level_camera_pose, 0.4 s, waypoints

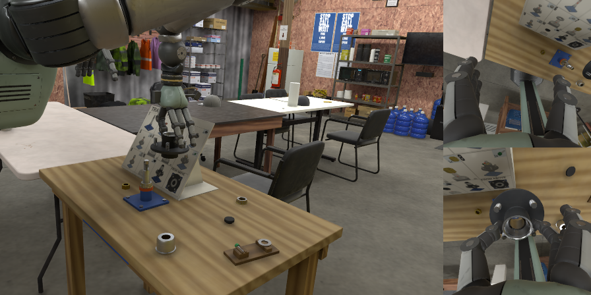R -131 247 968, 0 100 0, 66 0 -75, 42, tips 0 -30 144, 23 78 144, 0 29 147, -23 87 141. L -405 102 1183, 0 100 0, 86 0 -51, 126, tips 0 76 145, 23 -74 147, 0 -74 147, -23 -74 147. Base. Camera 459, 2 27 96, 100 -6 0
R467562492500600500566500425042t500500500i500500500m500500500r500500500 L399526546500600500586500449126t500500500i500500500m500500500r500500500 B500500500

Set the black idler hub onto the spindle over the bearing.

R450560494499600500567501426027t500532487m500454476 L398526546500600500586500449126
